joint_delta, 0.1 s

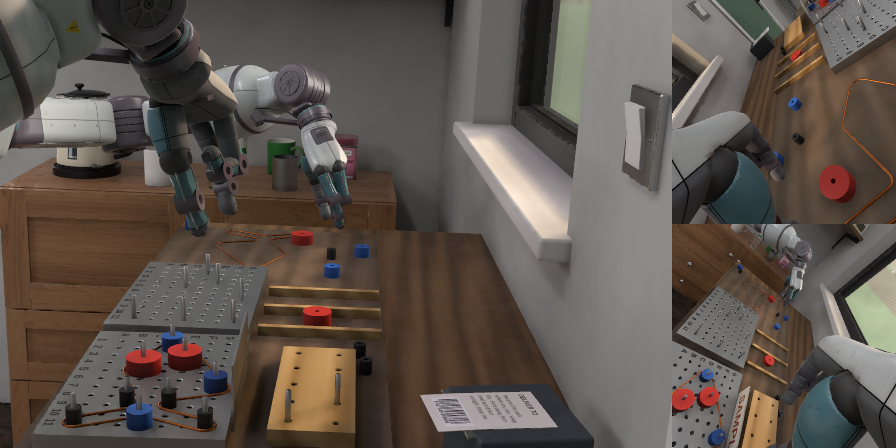R joints -24 102 86 105 123 -76 -47, 650 -386 243, 21 -2 -98, 27 96 4, 32, tips 21 22 153, 21 95 155, 8 54 92. L joints 107 64 -58 100 100 -68 -43, 772 325 62, 20 4 -98, -33 94 -3, 33, tips 21 -21 153, 22 -95 155, 8 -54 93. Torso joints 271. Camera 770 -1279 463, 1 97 -25, 100 0 4

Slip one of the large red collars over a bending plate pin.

R500500500500500500500499i500500500m500500500 L497499506495559464408499t500500500i500500500m500501500
